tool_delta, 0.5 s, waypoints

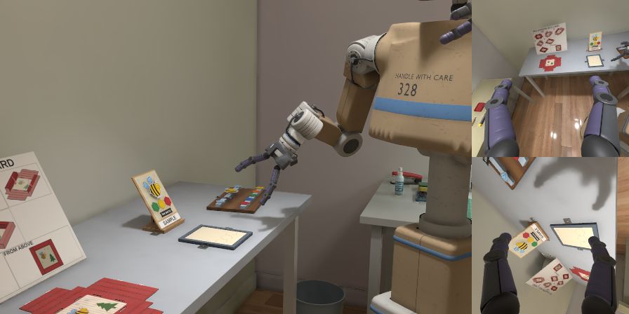R 45 356 1446, -66 75 6, 46 47 -75, 126, tips 0 -74 146, 0 74 147. L 362 -53 876, -87 46 15, 27 21 94, 126, tips 0 75 146, 0 -74 147. Base. Camera 484, 0 19 98, 100 0 0

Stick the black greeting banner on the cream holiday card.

R503492502502502502481t500513500i500487500 L500500500 B500500500
